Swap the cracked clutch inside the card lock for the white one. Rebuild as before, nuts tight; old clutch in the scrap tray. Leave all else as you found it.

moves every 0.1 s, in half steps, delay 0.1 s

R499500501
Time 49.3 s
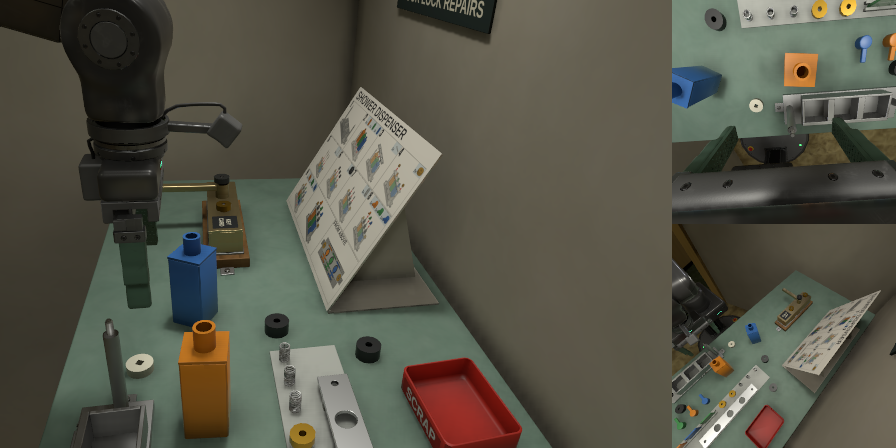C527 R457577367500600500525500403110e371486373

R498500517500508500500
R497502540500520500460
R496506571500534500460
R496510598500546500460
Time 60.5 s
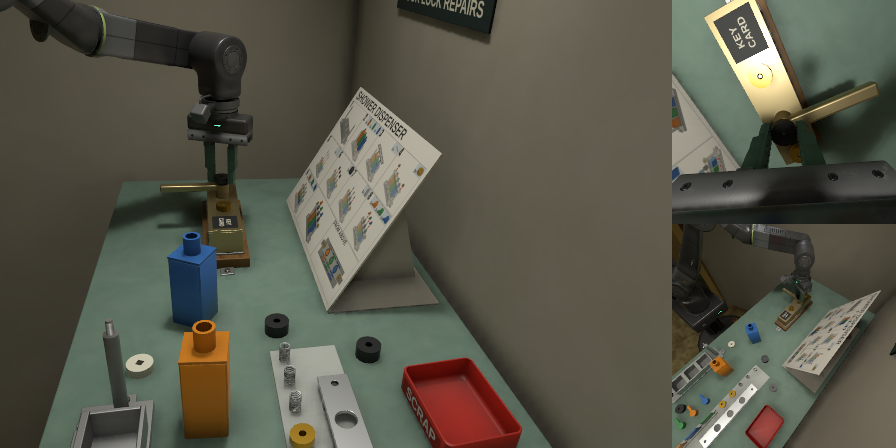C527 R453601486500600500401500510027e389511428

hold
hold
R499498499500470500500
R499498499500436500500
R499498499501406501500
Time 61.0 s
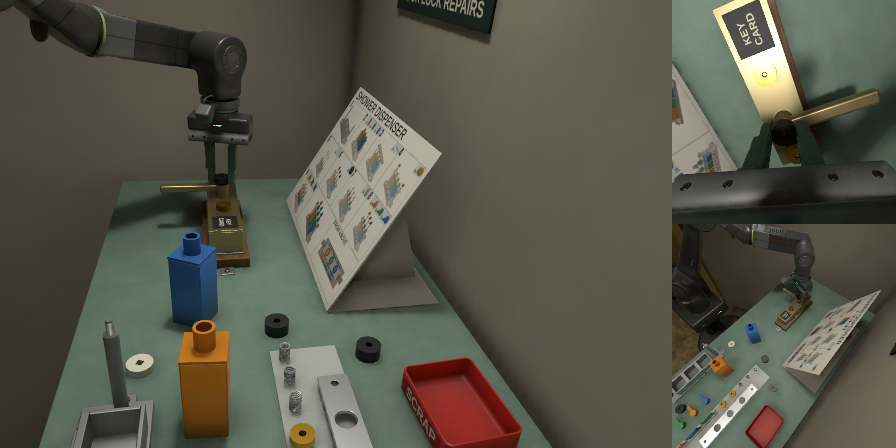C527 R453601486500600500400500496027e389511428

R499498499501388501500
R497498497501380501500
R497498497501378501500
R497498497501376501500
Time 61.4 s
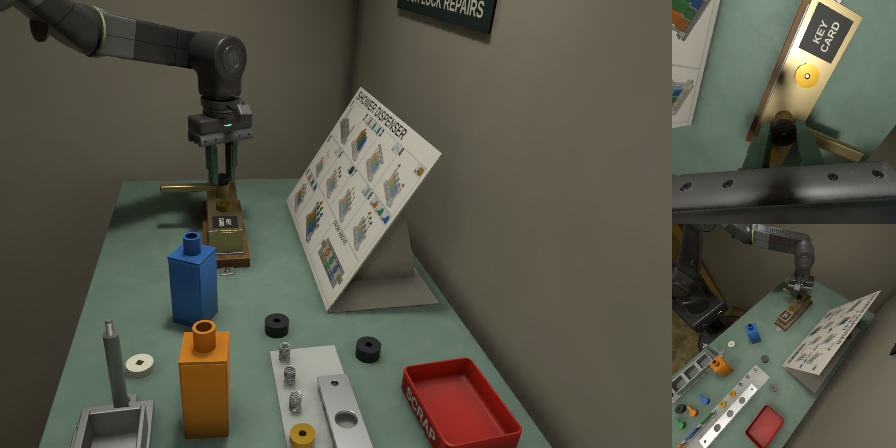C527 R453601486500600500435500424027e389511428

R497498497501376501500
R497498497501378501500
R497498497501378501500
R497498497500378503500
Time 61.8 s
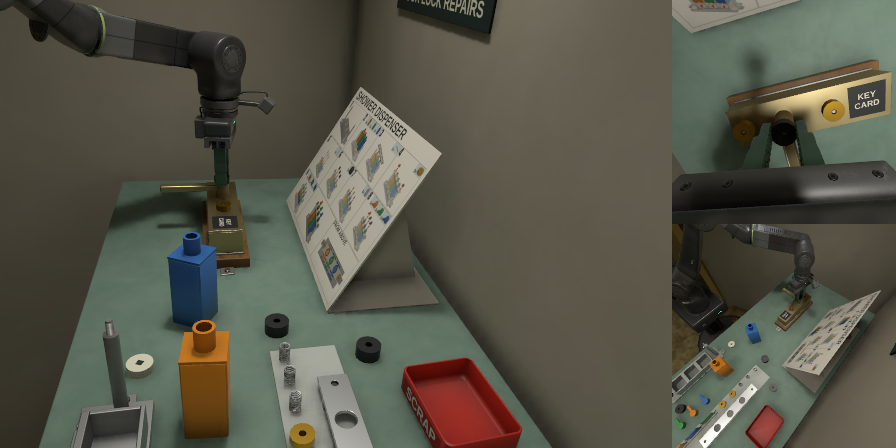C527 R453601487501600500519499402027e388511428

R496498496500378503500
R496498496500378503500
R496498496500378503500
R496498496500378503500
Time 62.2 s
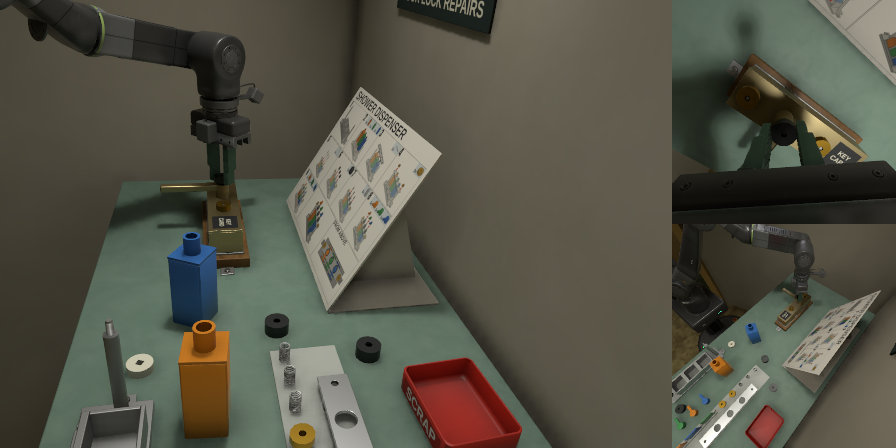C527 R453601487501600500593499464027e388511427

R496498496500378503500
R498498496499378501500
R498498496497376503500
R498498496497376503500
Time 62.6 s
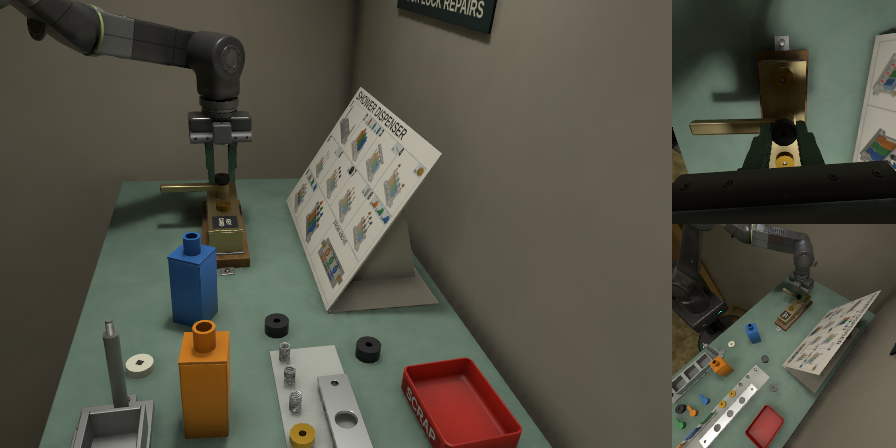C527 R453601487501600501592499540027e388511427

R498498496499378501500
R498498496499378501500
R498498496499378501500
R498498496500378500500
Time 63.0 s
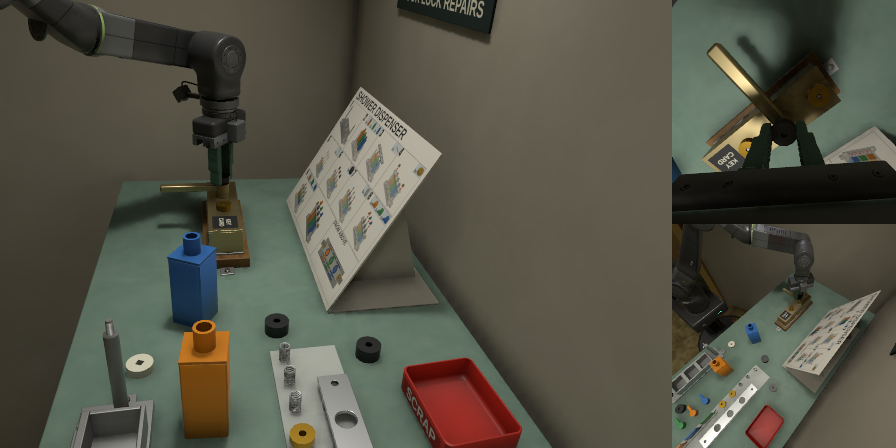C527 R453601487500600501525499597027e388511427

R498498496500380500500
R500498497500396500500
R499498499500418500512
R499498499500454500500
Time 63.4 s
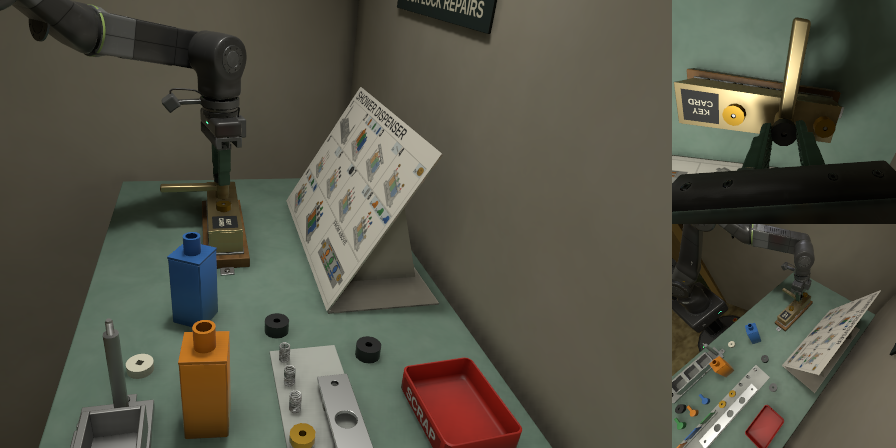C527 R453601486500600500443500582027e389511427

R499498499500484500500
hold
hold
hold
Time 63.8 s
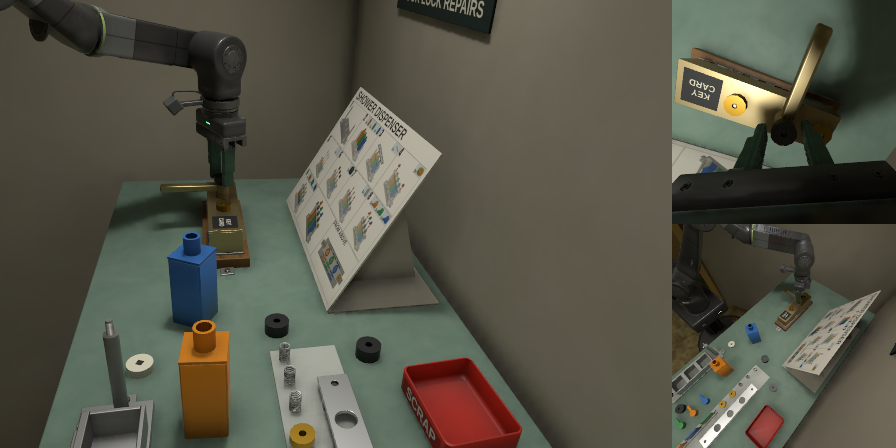C527 R453601487500600500437500578039e389511427

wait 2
R498496496500530500500
R500496497500564500500
R500498497499594499500
R499498499499612499500
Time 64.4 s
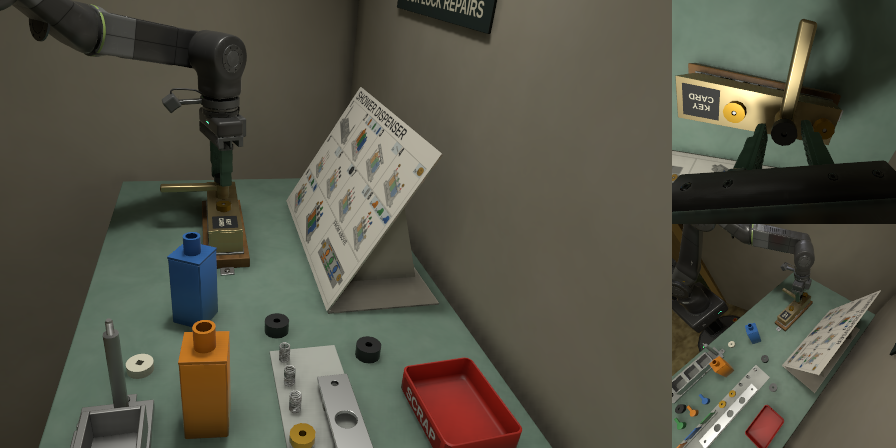C527 R453600486500600500456500590039e389511427

R497498497500620500500
R497498497501622499500
R500498497500622500500
R499498499500622500500
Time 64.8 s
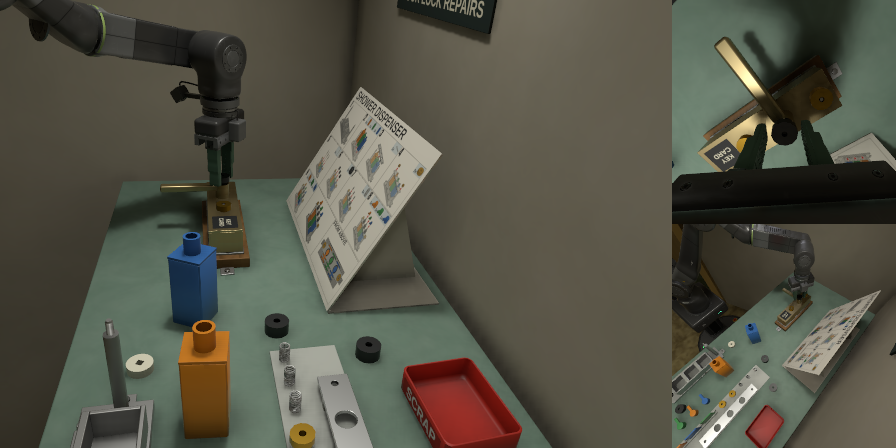C527 R453601486500600500538500592039e388511427

R500498497500622500500
R497498497499622499500
R499498499500622500500
R499498499500622500500
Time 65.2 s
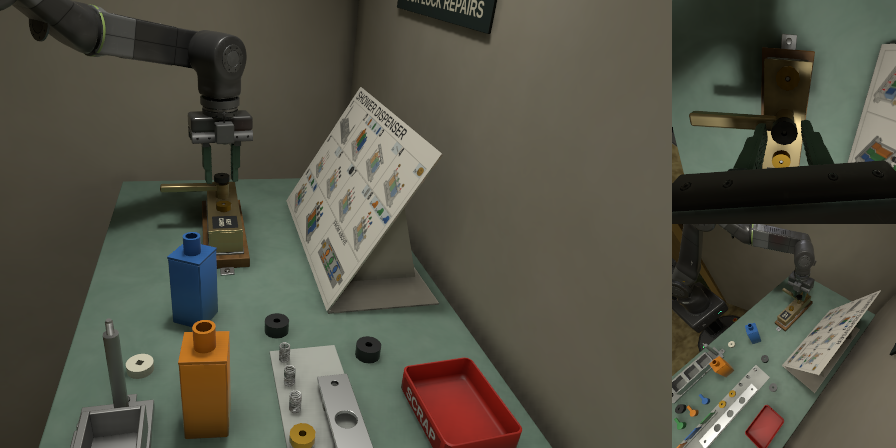C527 R453601486500600500596500528039e388511427

R500498497500622500500
R500498497500622500500
R497498497500624500500
R497498497500624500500
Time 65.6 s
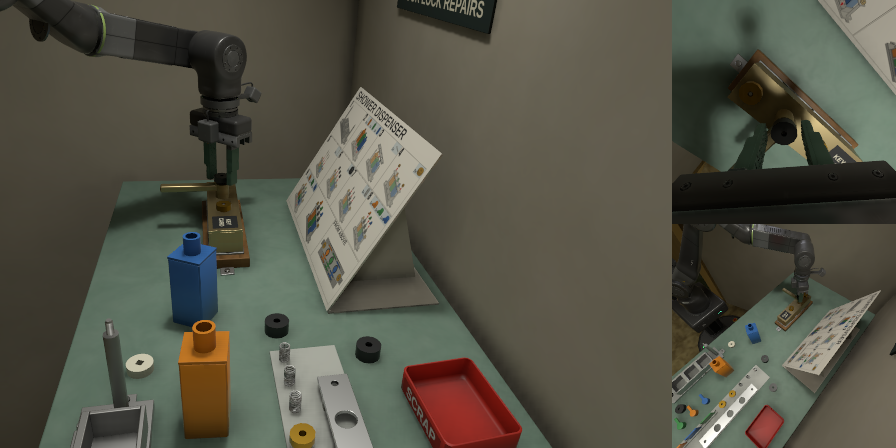C527 R453601487500600500582500442039e389511427

R499498499500622500500
R500498497499622499500
R500498497499622499500
R497498497500622500500
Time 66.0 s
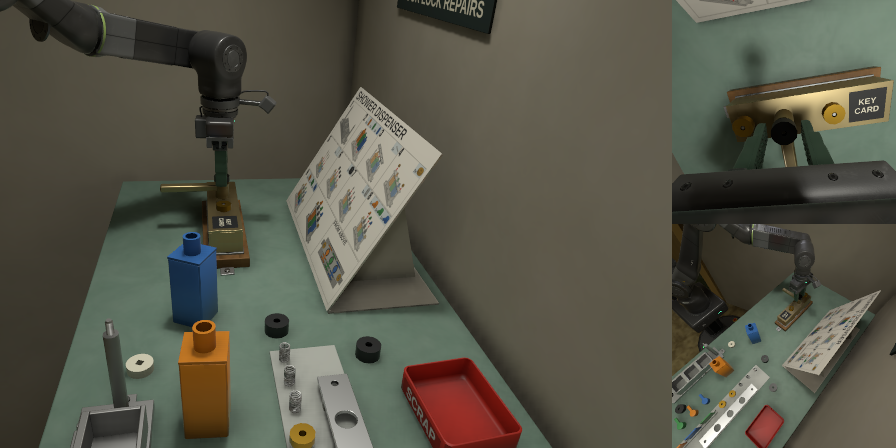C527 R453601486500600500505500400039e389511428

R497498497501622499500
R500498497501622499500
R499498499500622500500
R499498499500620500500
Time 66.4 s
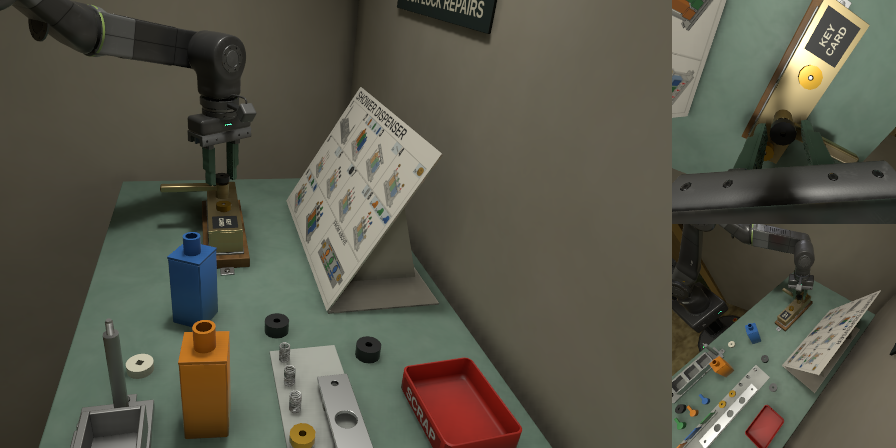C527 R453601486500600500418500443039e389511428

R499498499500604500500
R500496497500580500461
R500498497500546500500
hold
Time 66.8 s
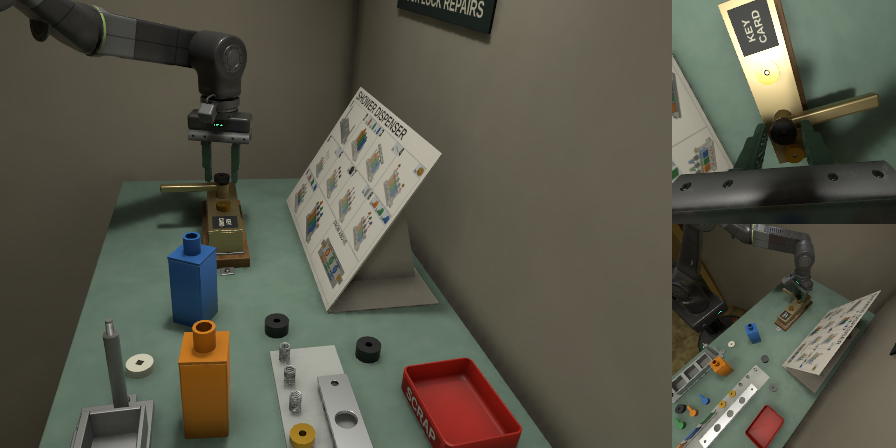C527 R453601487499600500400499503039e389511428

R497498497
hold
hold
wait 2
R497498497501470499500
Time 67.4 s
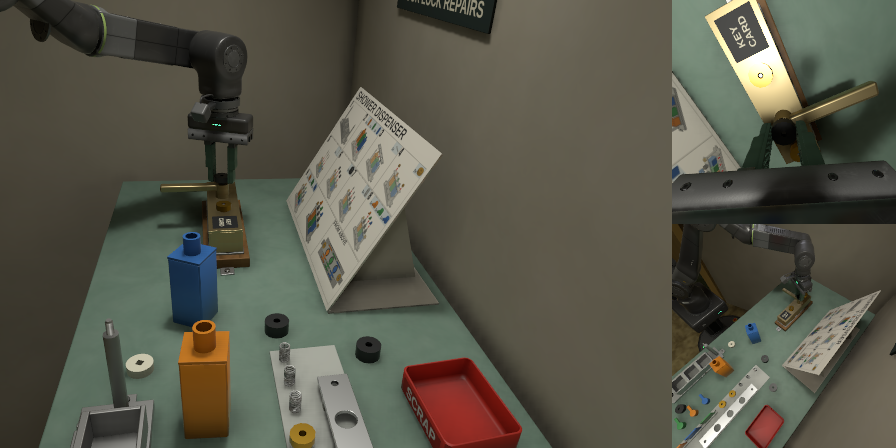C527 R453601487499600500401499510027e389511428

R497498497501436499500
R497498497500406500500
R497498497500388500500
R497498497500378500500
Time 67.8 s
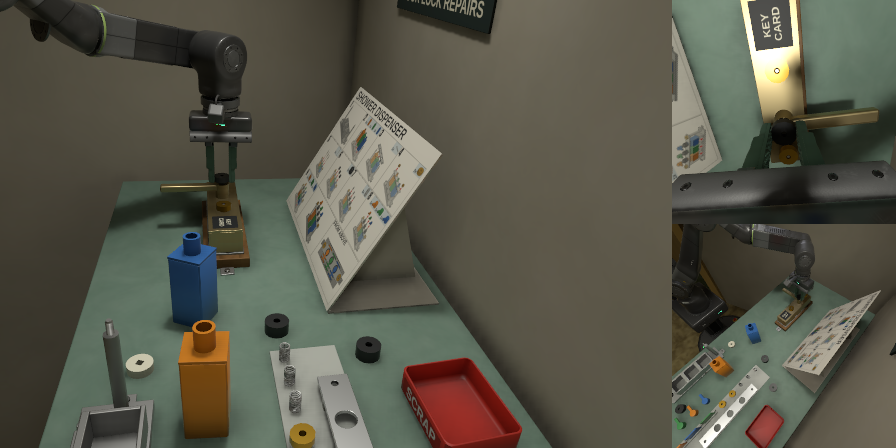C527 R453601487500600500405500470027e389511428

R497498497501376501500
R497498497501376501500
R497498497501376501500
R497498497501376501500
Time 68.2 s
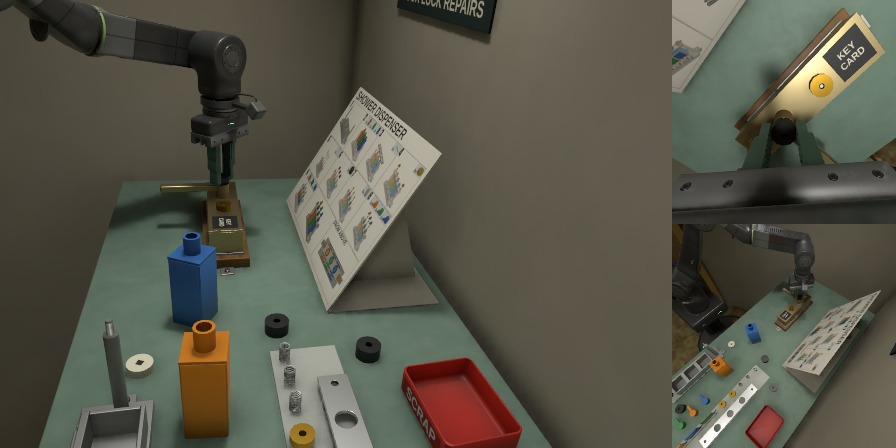C527 R453601487500600500474500403027e388511428

R497498497501378501500
R497498497501378501500
R497498497500376503500
R497498497500376503500
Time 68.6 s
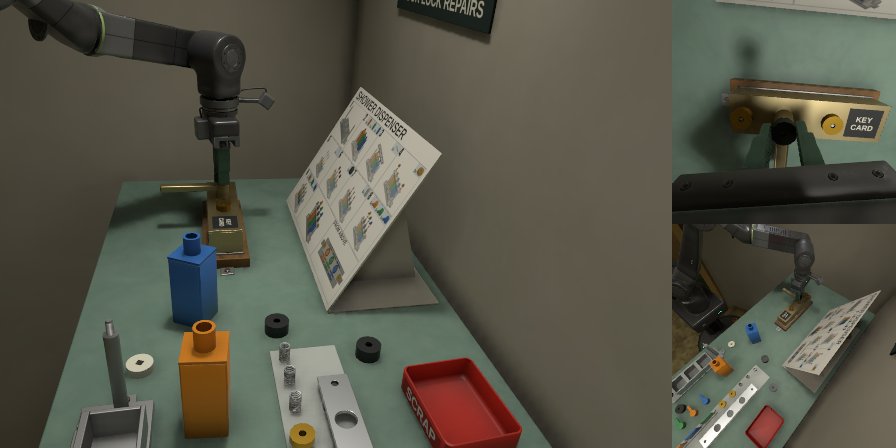C527 R453601487501600500549499413027e388511427

R497498497500376503500
R497498497500378503500
R497498497500378503500
R497498497500378503500
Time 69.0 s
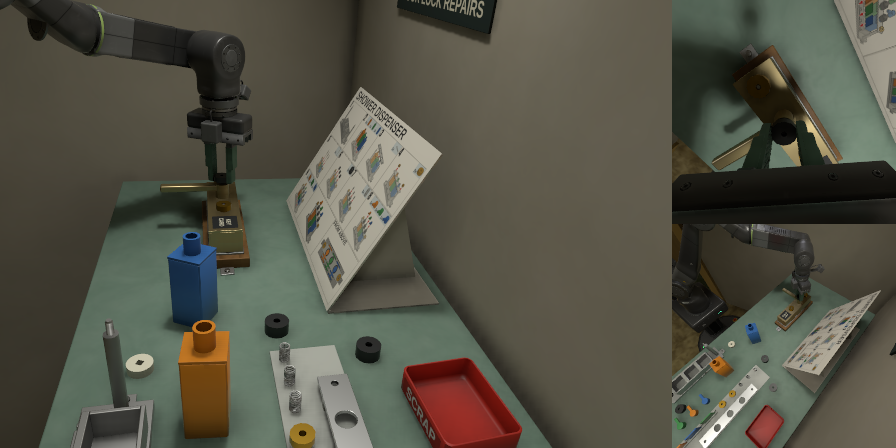C527 R453600487501600500599499485027e388511427

R497498497499378501500
R497498497499378501500
R498498496499376501500
R498498496499376501500
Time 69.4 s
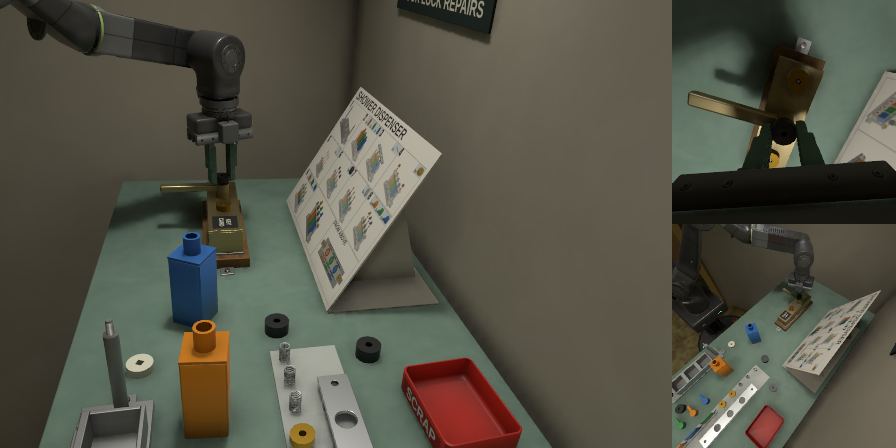C527 R453600487501600501565499576027e388511427

R498498496497378500500
R498498496497378500500
R497498497497380500500
R497498497497396500500
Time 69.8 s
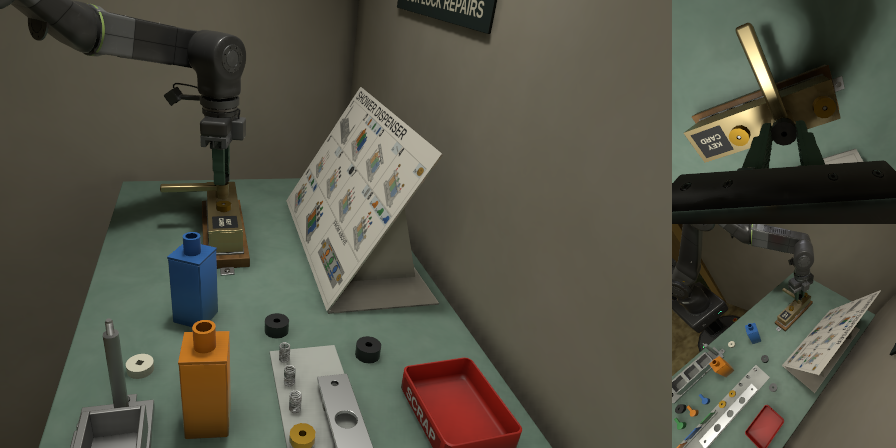C527 R453600487500600501492499600027e388511427

R497498497499420499512
R498498496499454499500
hold
hold
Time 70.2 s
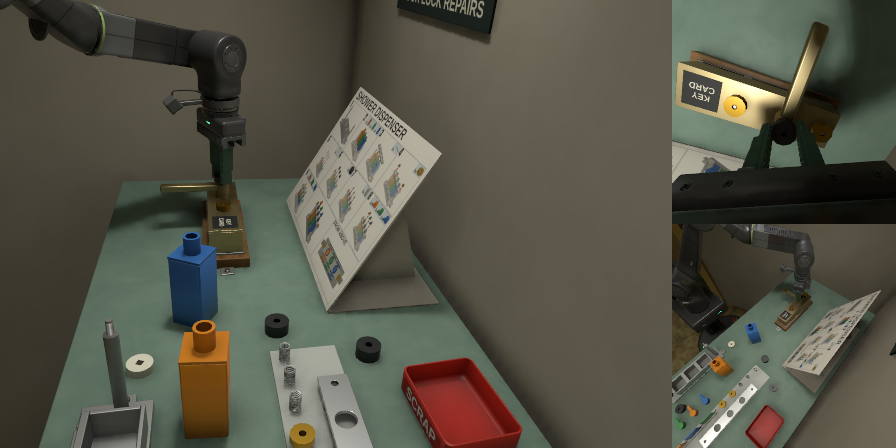C527 R453600487500600501438499578027e388511427

R499496499500500500500
hold
hold
hold
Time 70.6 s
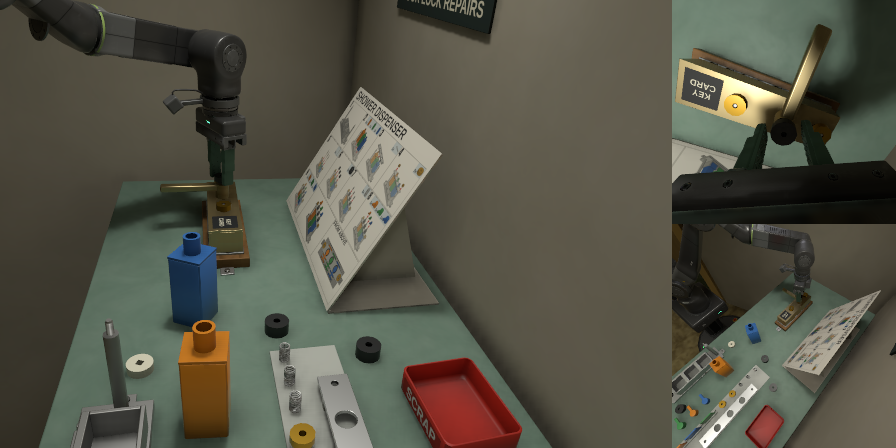C527 R453600487500600500437500578039e388511427

R500498497499530499500
R500500497499560499500
R499500499500586500500
R499498499500604500500
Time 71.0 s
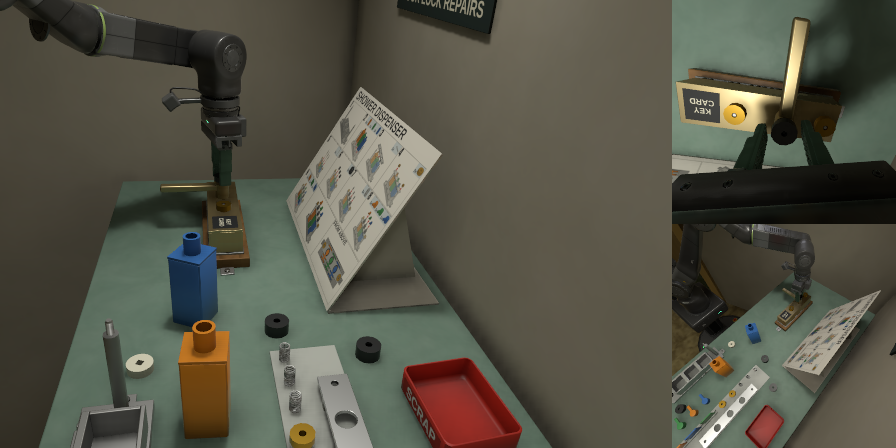C527 R453600486500600500462500592039e388511428

R500496497501612499500
R498498496501614499500
R497498497500614500500
R499498499500614500500
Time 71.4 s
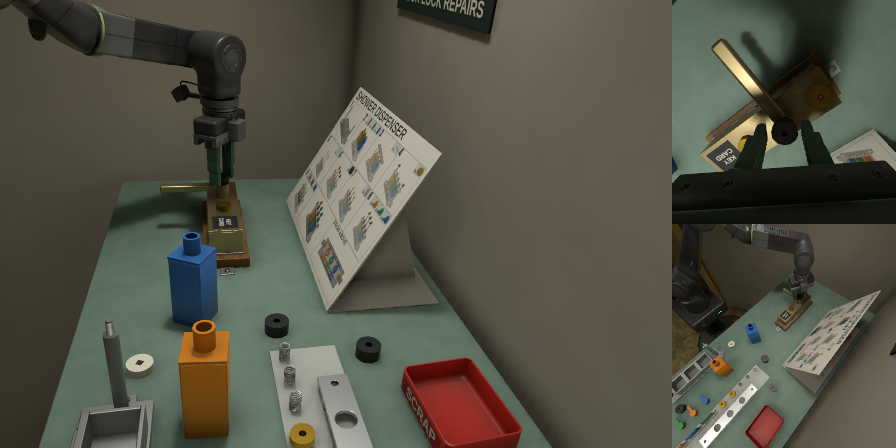C527 R453600486500600500541500591039e388511427

R499498499500614500500
R499498499500614500500
R499498499500614500500
R500498497500614500500
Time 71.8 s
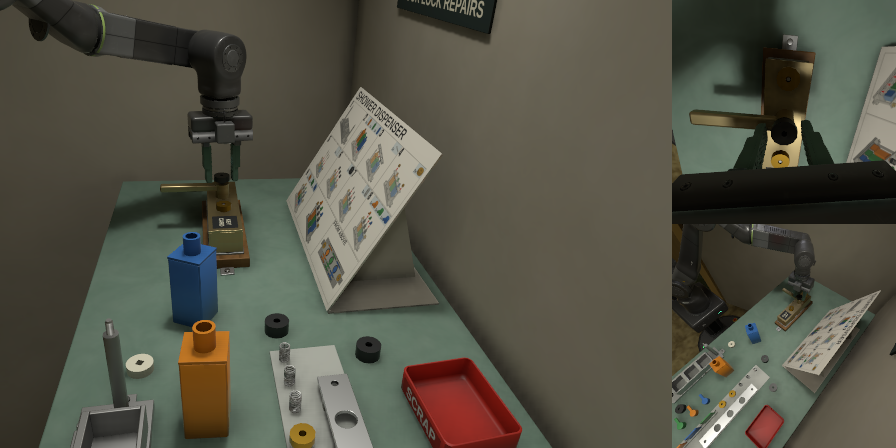C527 R453600487500600500595500530039e388511427

R498498496500614500500
R498498496500614500500
R499498499500614500500
R499498499500614500500
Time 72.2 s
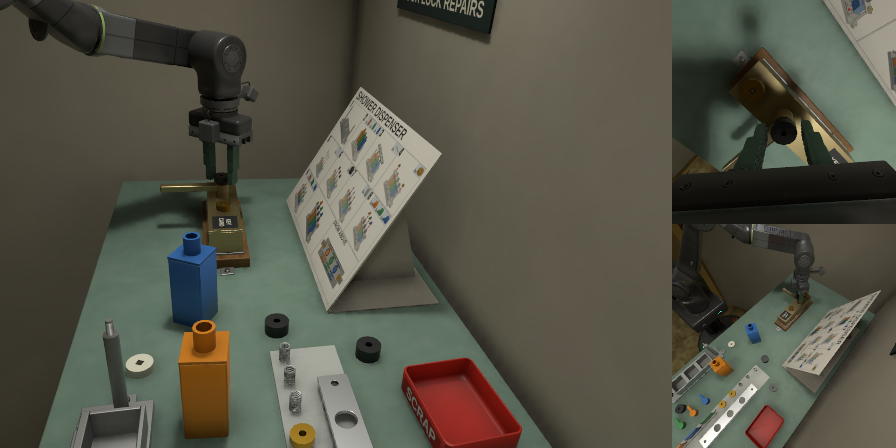C527 R453600486500600500586500449039e388511427

R499498499500614500500
R497498497500614500500
R500498497500614500500
R500498497500614500500
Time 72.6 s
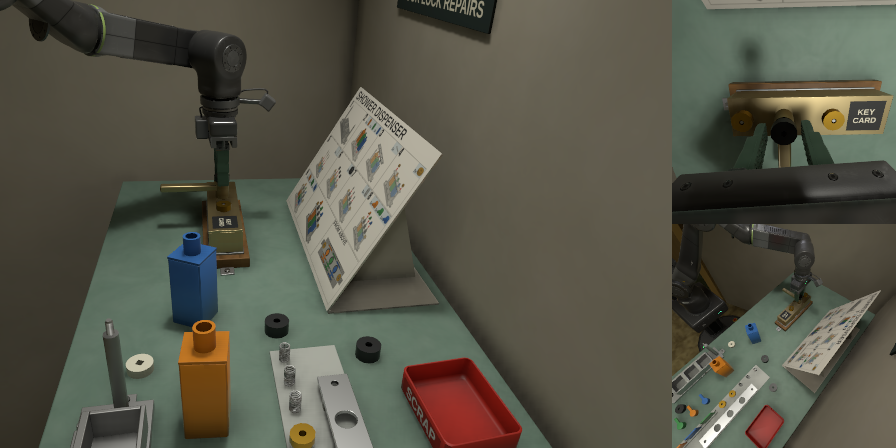C527 R453600487500600500520500402039e388511427

R500498497500614500500
R497498497500612500500
R497498497500598500500
R499498499500576500461
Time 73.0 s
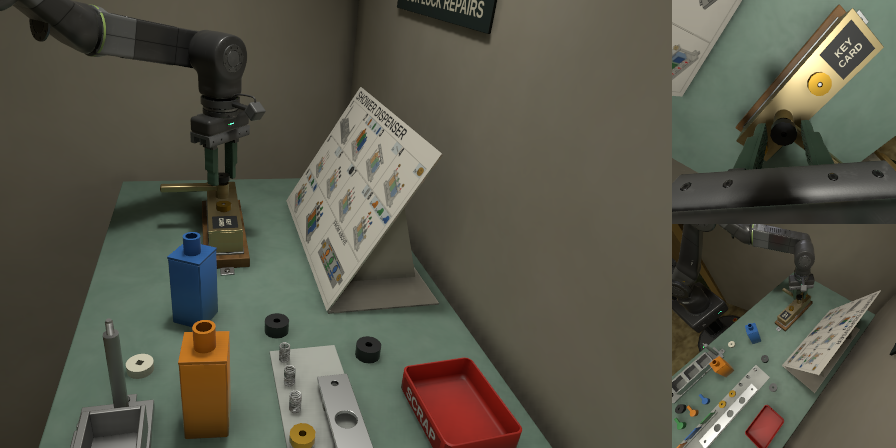C527 R453601486500600500442500419039e389511427

R499498499500542500500
hold
R498498496500502500500
hold
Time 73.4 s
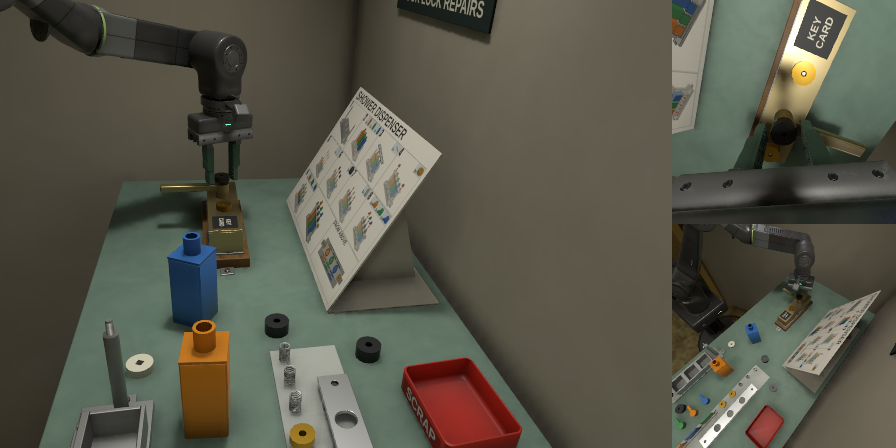C527 R453601487499600500423500437033e389511428

hold
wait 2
R498496496500472500500
R498496496501440499500
R498496496501412499500
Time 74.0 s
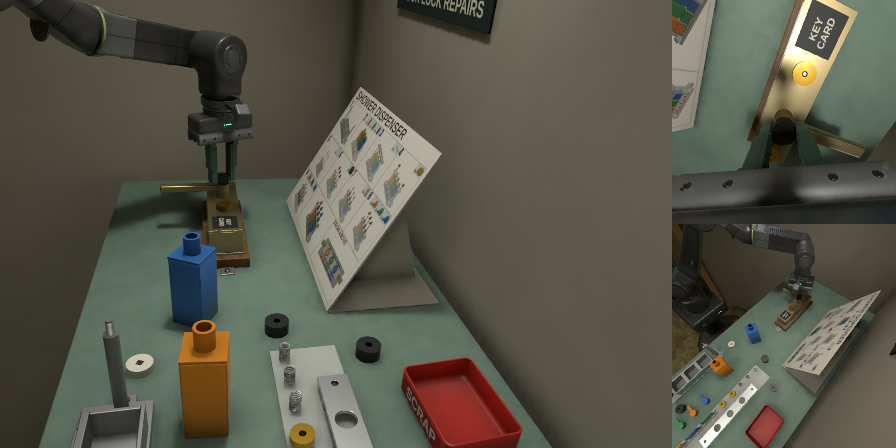C527 R453601487499600500427500432027e389511427

R500496497500394500500
R500496497500386500500
R500496497501384499500
R500496497500384500500
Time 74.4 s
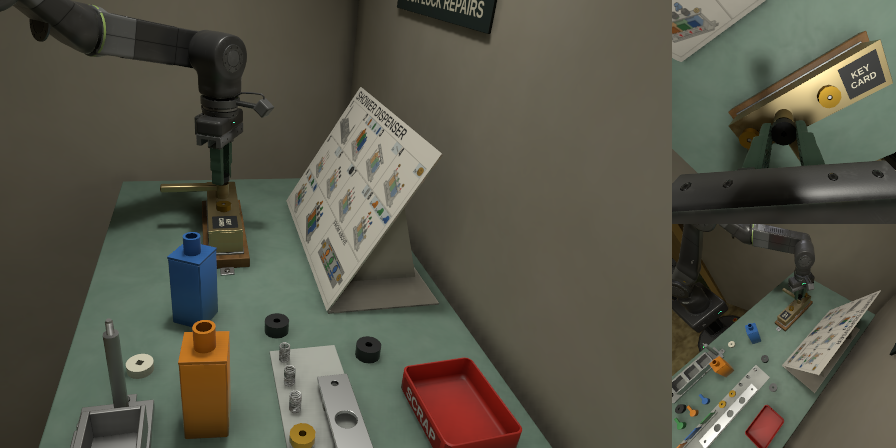C527 R453600487500600500490500400027e389511428

R500496497500386500500
R499496499501386501500
R499496499501386501500
R499496499501386501500
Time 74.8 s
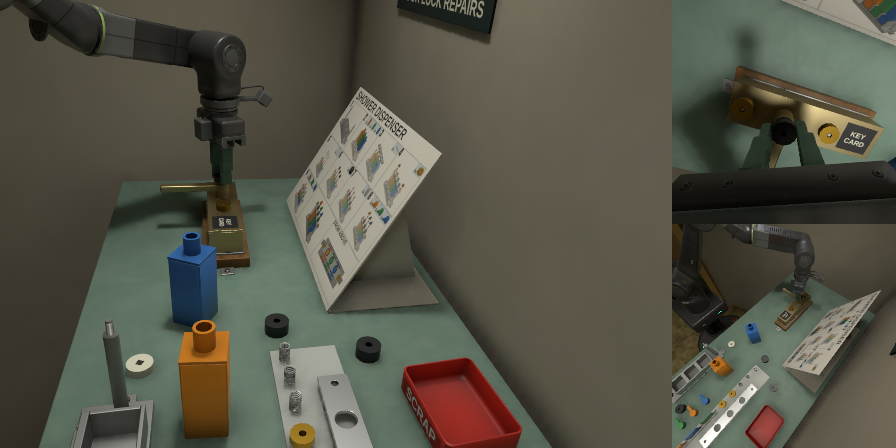C527 R453600487500600500568500426027e388511427

R499496499501386501500
R499496499501386501500
R499496499500386500500
R499496499499386501500
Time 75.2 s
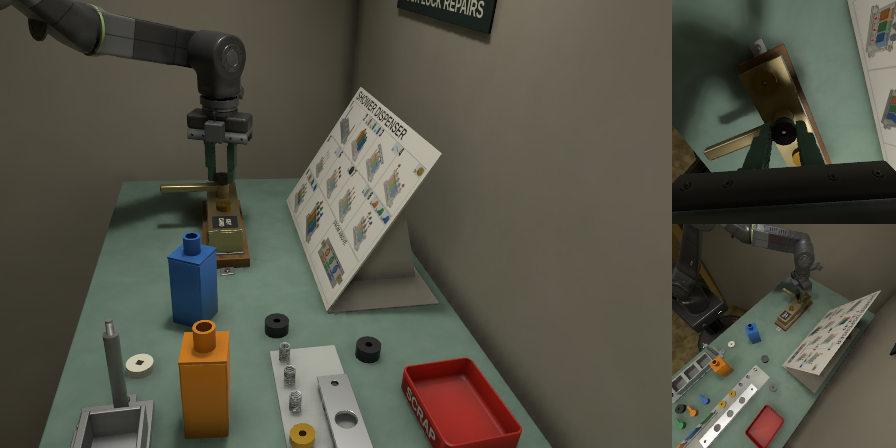C527 R453600486501600500599499511027e388511427

R497496497499386501500
R497496497499384501500
R497496497499384501500
R497496497499386501500
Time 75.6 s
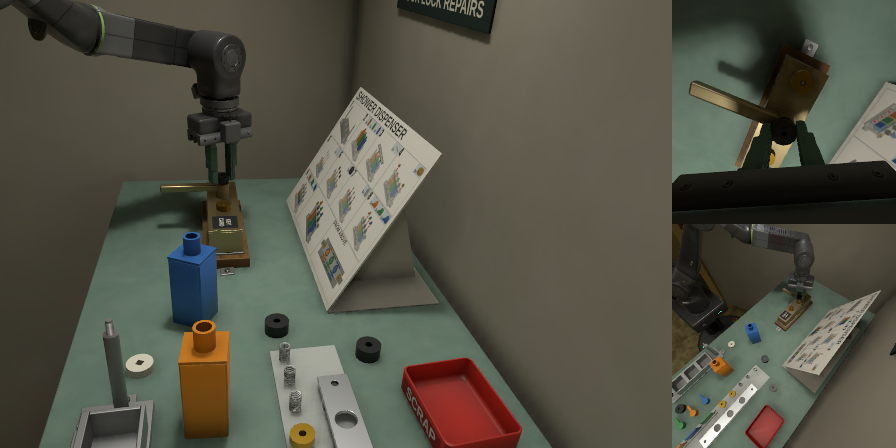C527 R453600487501600500557499582027e388511427

R497496497499386501500
R497496497499386501500
R497496497499388501500
R498496496499404501500
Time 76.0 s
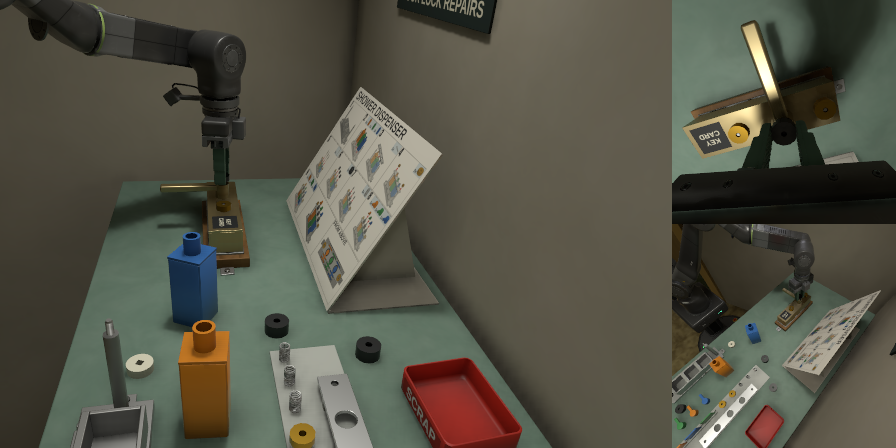C527 R453600487500600500488500599027e388511427

R498496496500424500512
R497496497500456500500
hold
hold
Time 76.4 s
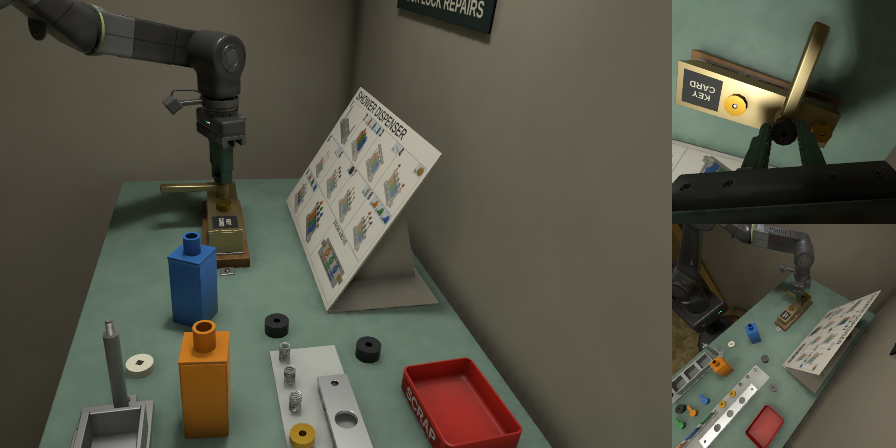C527 R453600487500600500437500578039e388511427

R500500497
hold
hold
hold
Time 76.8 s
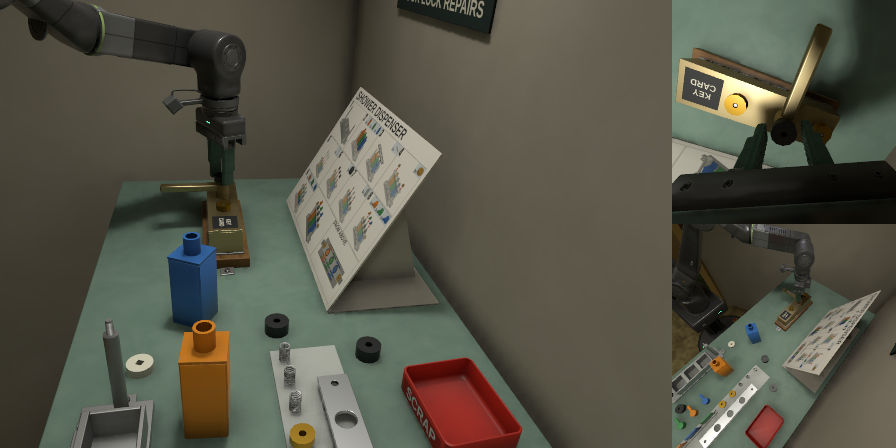C527 R453600486500600500437500578039e388511427

R499498499500528500500
R499498499500560500500
R500498497500588500500
R500498497500604500500
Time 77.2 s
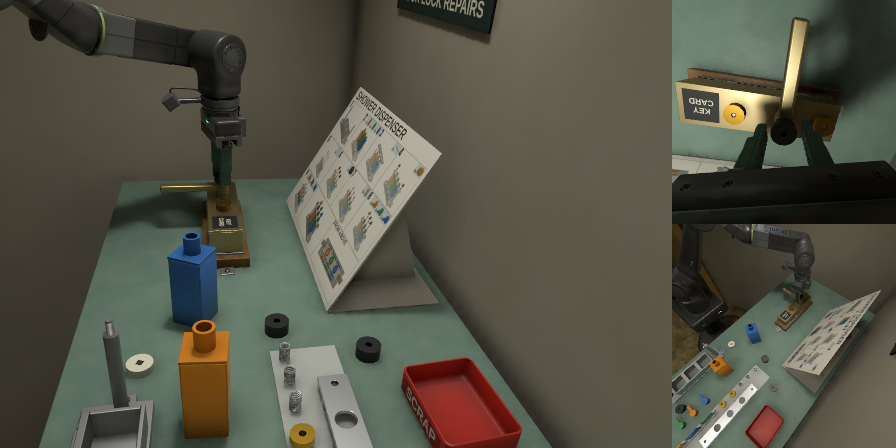C527 R453600487500600500462500592039e388511427

R498498496500612500500
R497498497500614500500
R499496499500614500500
R499496499500614500500
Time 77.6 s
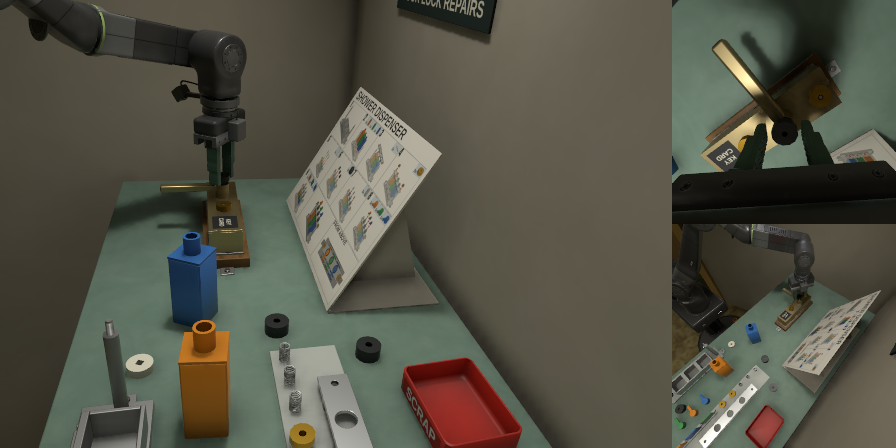C527 R453600486500600500542500591039e388511427

R500498497499614499500
R498498496499614499500
R497498497500614500500
R499498499500614500500
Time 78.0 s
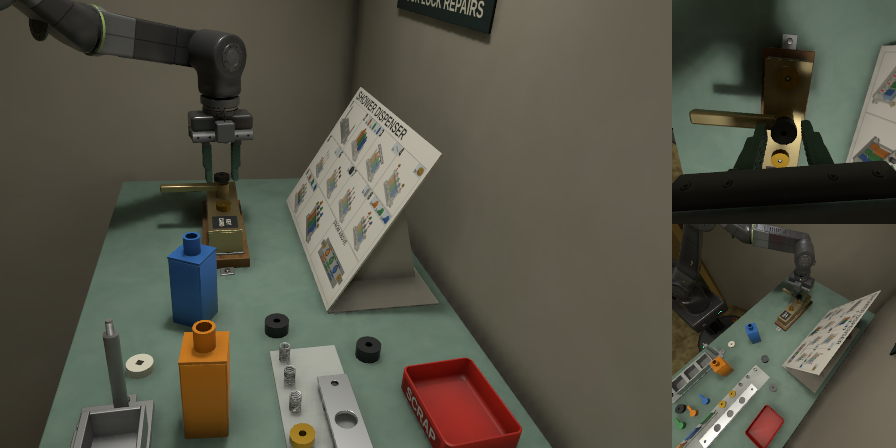C527 R453600486500600500598500520039e388511427

R499498499500614500500
R499498499500614500500
R498498496500614500500
R500498497500614500500
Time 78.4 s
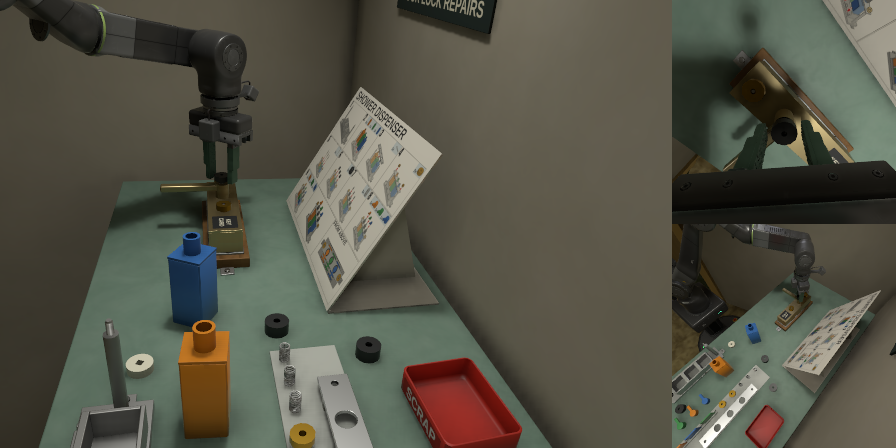C527 R453600487500600500586500449039e388511428

R499498499500614500500
R499498499500614500500
R497498497499614499500
R498498496499614499500
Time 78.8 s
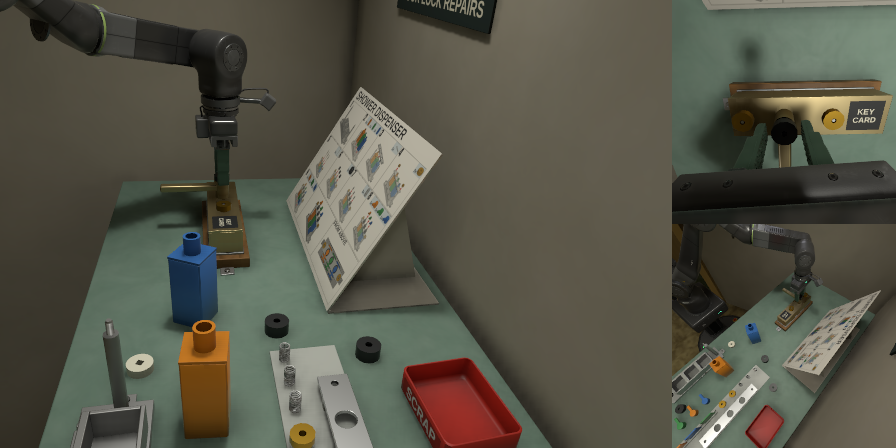C527 R453600487500600500520500402039e389511428

R497498497501614499500
R500498497501612499500
R500498497500596500500
R499498499500576500461
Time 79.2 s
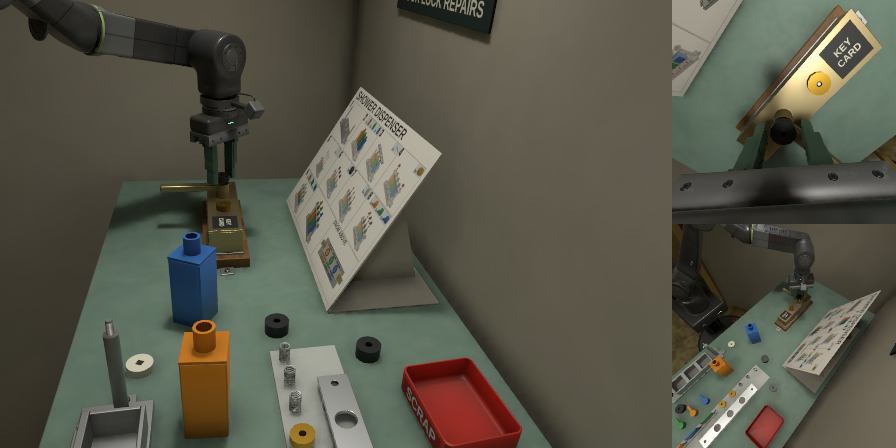C527 R453600486500600500442500419039e388511427

R499498499500544500500
hold
hold
hold
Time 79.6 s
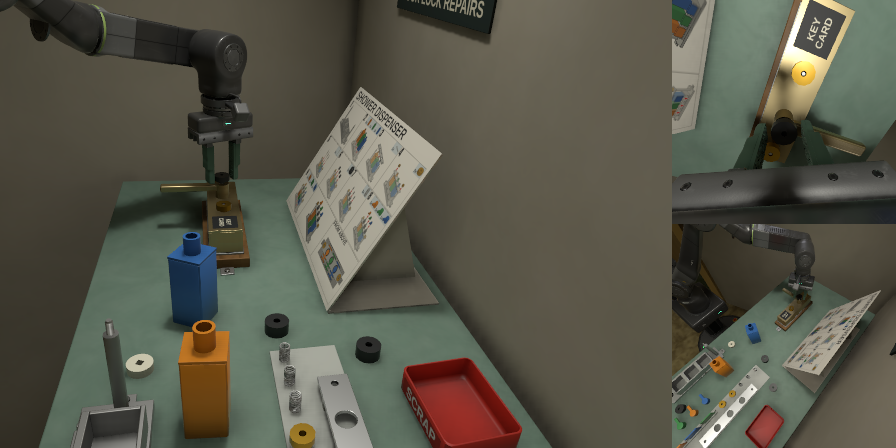C527 R453600487500600500422500437036e389511428

hold
hold
hold
R499498499501470499500
R499498499500436500500
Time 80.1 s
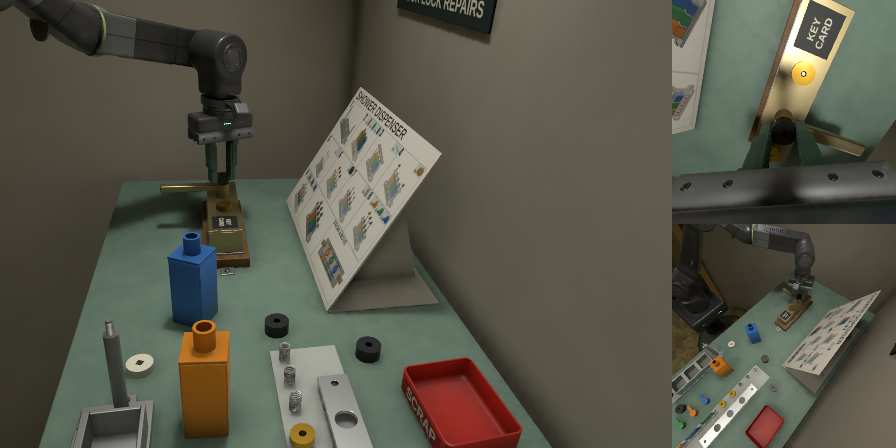C527 R453600487500600500424500435027e389511428

R499498499500406500500
R497498497501388501500
R497498497501380501500
R497498497501380501500
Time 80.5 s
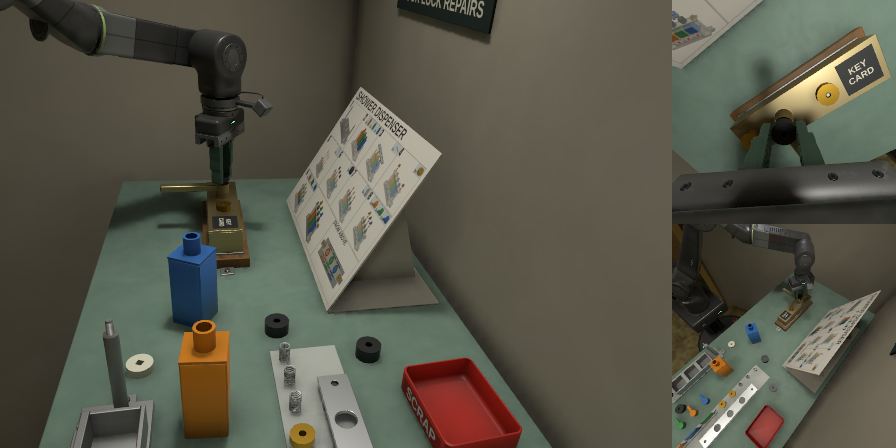C527 R453600487500600500485500401027e388511428

R497498497501378501500
R497498497501378501500
R497498497501378501500
R497498497500378503500
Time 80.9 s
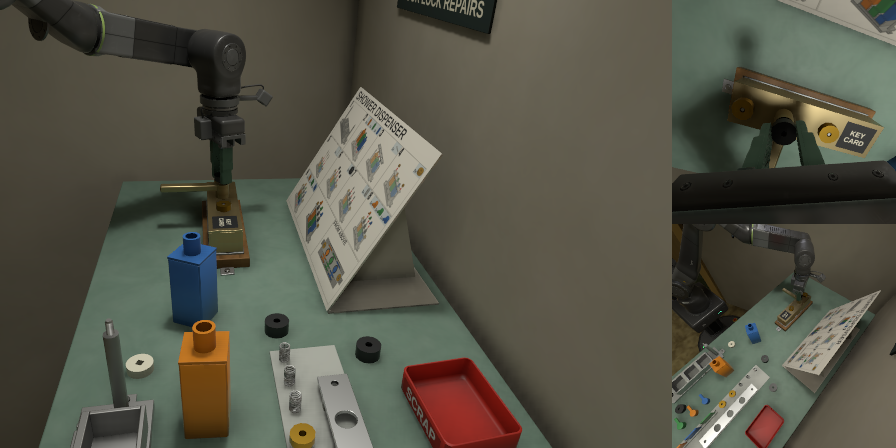C527 R453600487501600500567499426027e388511427

R497498497500378503500
R498498496500378503500
R498498496500380503500
R498498496500380503500
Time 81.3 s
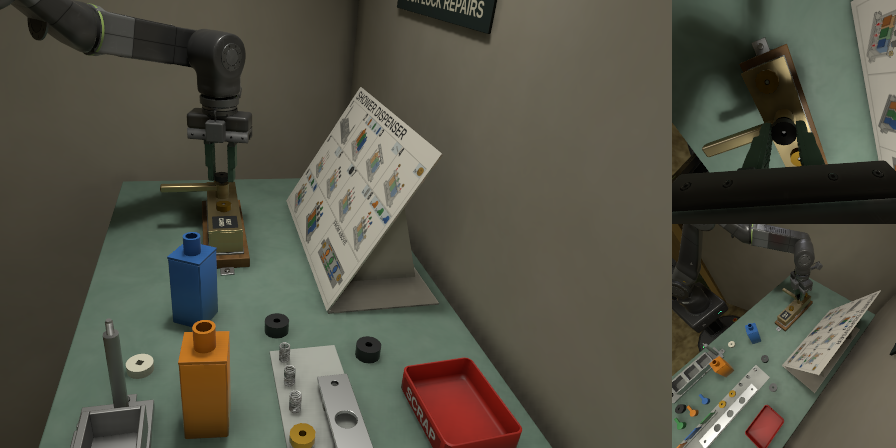C527 R453600487501600500600499507027e388511427

R497498497499378501500
R497498497499378501500
R497498497499378501500
R498498496499378501500
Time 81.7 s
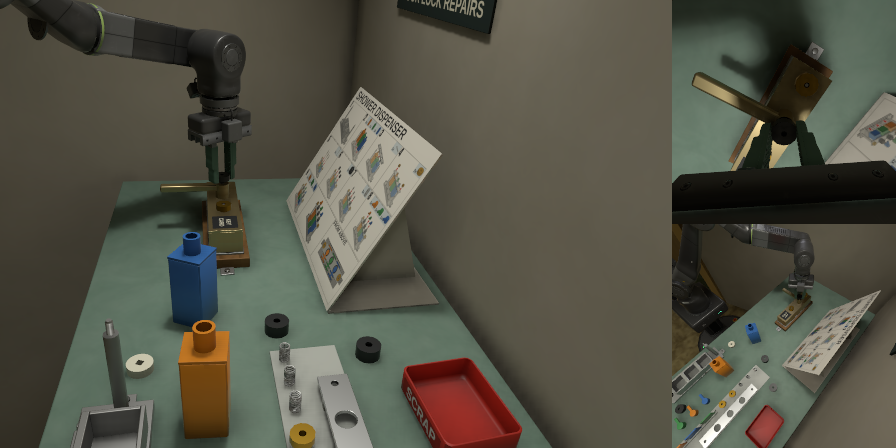C527 R453600487500600501558499582027e388511427

R498498496499378501500
R500498497499382501500
R500498497500398500500
R499498499500418500500
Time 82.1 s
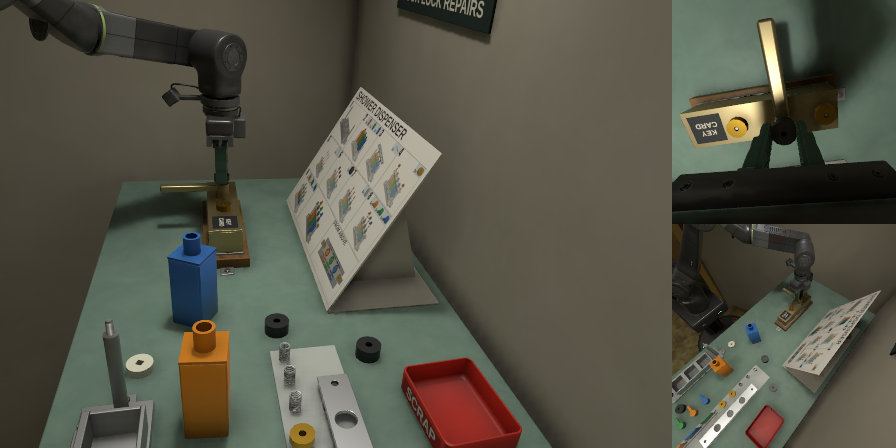C527 R453600487500600500475500597027e389511427

R497494497500452500500
R499492499
hold
hold
